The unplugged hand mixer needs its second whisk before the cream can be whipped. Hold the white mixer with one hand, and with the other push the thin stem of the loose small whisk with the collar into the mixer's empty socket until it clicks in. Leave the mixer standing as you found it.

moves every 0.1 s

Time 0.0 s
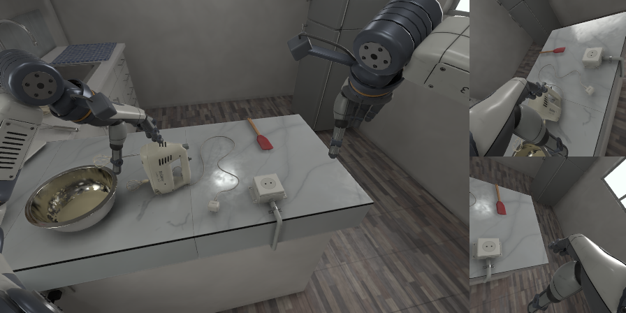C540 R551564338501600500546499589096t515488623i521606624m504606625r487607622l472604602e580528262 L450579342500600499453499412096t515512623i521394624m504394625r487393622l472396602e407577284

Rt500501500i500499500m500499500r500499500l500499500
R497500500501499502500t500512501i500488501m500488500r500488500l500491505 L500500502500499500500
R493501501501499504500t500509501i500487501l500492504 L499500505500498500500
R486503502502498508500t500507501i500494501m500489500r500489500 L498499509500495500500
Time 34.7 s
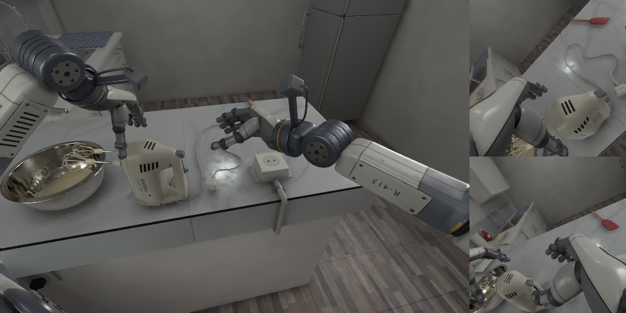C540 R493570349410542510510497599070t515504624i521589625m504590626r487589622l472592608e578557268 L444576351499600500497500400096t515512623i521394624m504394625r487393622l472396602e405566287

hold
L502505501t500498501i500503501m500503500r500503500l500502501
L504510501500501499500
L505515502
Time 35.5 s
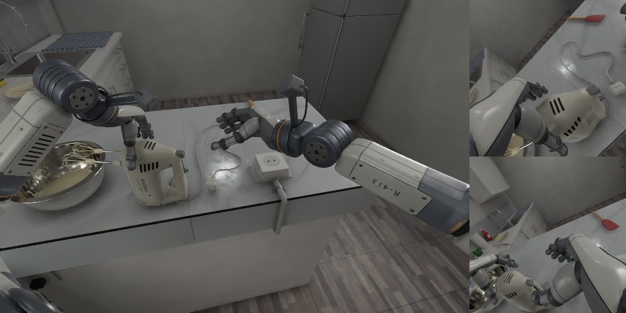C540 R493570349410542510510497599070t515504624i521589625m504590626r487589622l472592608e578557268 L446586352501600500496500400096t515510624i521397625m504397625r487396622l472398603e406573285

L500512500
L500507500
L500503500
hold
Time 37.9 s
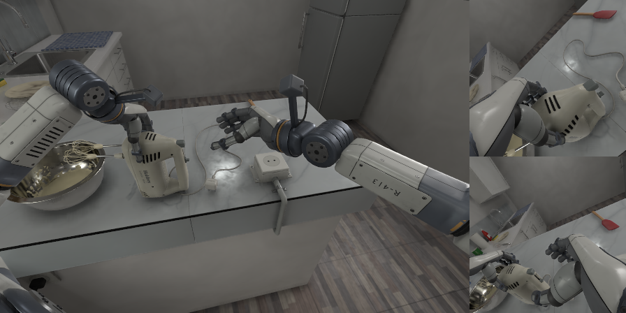C540 R493570348410542510510497599070t515504624i521589625m504590626r487589622l472592608e578557268 L445587359500600499502499400070t517496626i521411626m504411625r488413622l472413609e405566287

L496494523501494500500e494430500
L495495517501494500500e499432496
L497495515501495500500
L500496516501496500500
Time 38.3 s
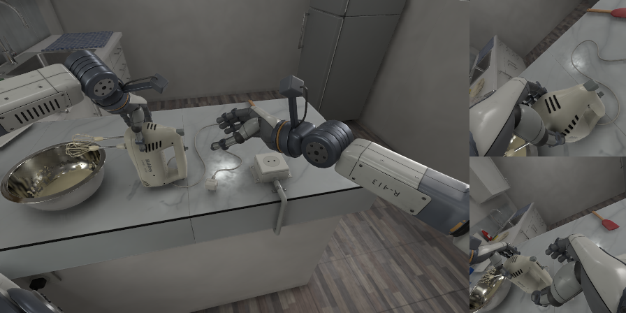C540 R493570349410542510510497599070t515504624i521589625m504590626r487589622l472592608e578557268 L443587368500600499511499401070t516496626i521411626m504411625r488413622l472413609e405540288

L499496520501494500500
L497496526501493500500
L497496528501492500500t499456492m501513498r500506499
L497497528501492500500
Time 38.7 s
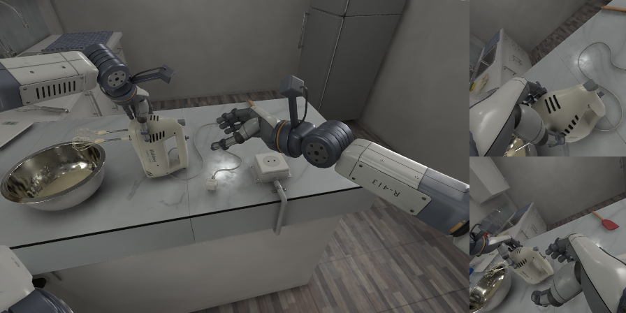C540 R493570348410542510510497599070t515504624i521589625m504590626r487589622l472592608e578557268 L441586378500600500522500402070t516496626i521411626m504411625r488413622l472413609e414530295

L497499521500494500500
L498501512
L499503504501499500500
L499505500
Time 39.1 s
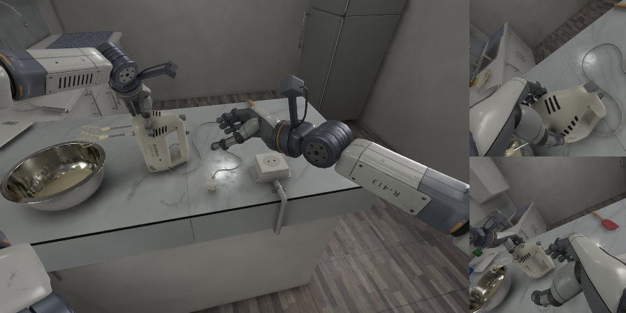C540 R493570348410542510510497599070t515504624i521589625m504590626r487589622l472592608e578557268 L440588385500600500527500404070t515496626i521411626m505411625r487413622l472413609e420528299

L500503499
hold
hold
L499500499t501464496i499520499m500511499
L499504499t500486500i500508500m500504500r500502500
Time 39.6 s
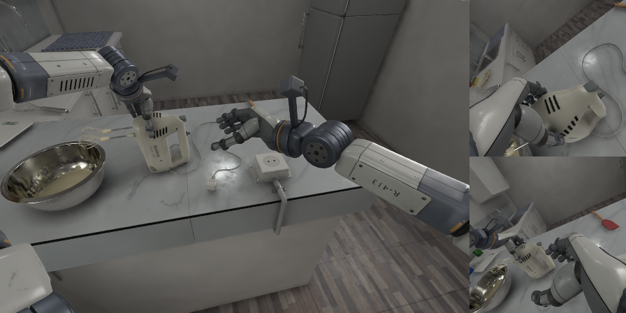C540 R493570348410542510510497599070t515504624i521589625m504590626r487589622l472592608e578557268 L440589385500600500527500404070t515496626i521411626m505411625r487413621l472413609e419528299

Lt500501500i500499500m500499500r500499500l500499500
L499504499t500503500i500497500m500497500r500497500l500498500
Lt499504500i500496500m500495500r500495500l500495499
Lt499511498i500484498m500484499r500480500l500484493
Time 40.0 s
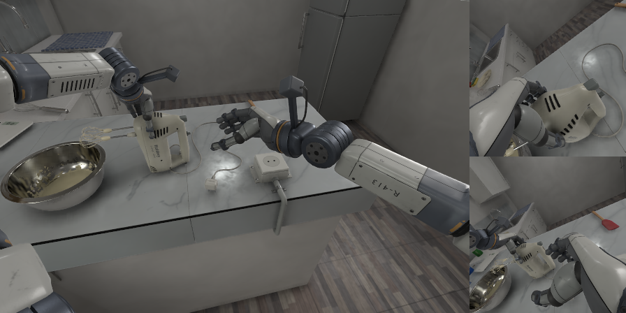C540 R493570348410542510510497599070t515504624i521589625m504590626r487589622l472592608e578557268 L440590385500600501527501404078t515500626i522407626m505407625r487410621l472410609e419529300

L499495499t500511498i499484497m500484499r500482500l500487494
L500487499t500509498i499490498m499490500r500489499l500490495
L500479500i500499500m499498500
L500474500m500501501
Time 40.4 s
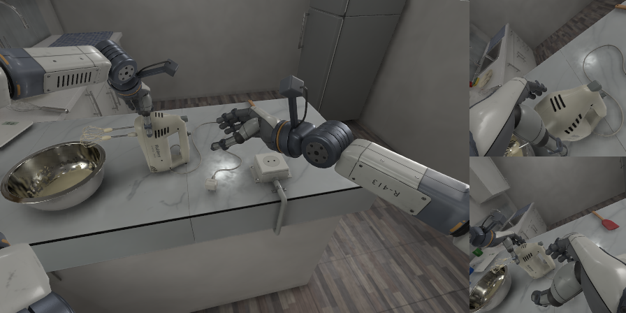C540 R493570349410542510510497599070t515504624i521589625m504590626r487589622l472592608e578557268 L440585385500600500527500404096t515511623i521393623m504392625r487393621l472395602e419527299

L501471498t500501500
L502471495m500501500
L503470492
L503470490
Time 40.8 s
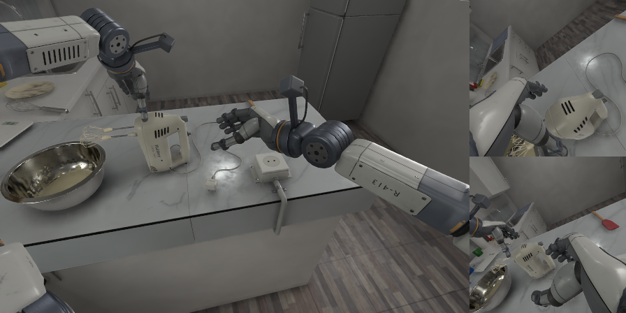C540 R493570349410542510510497599070t515504624i521589625m504590626r487589622l472592608e578557268 L441572383500600500527500404096t515512623i521394624m504394625r487393621l472395602e419524297

L503476490
L503483493
L501492497
L500497499
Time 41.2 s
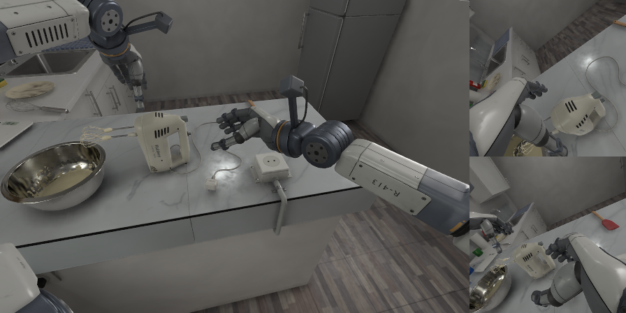C540 R493570349410542510510497599070t515504624i521589625m504590626r487589622l472592608e578557268 L442565380500600500527500404096t515512623i521394624m504394625r487393621l472395602e419521295

hold
hold
hold
hold
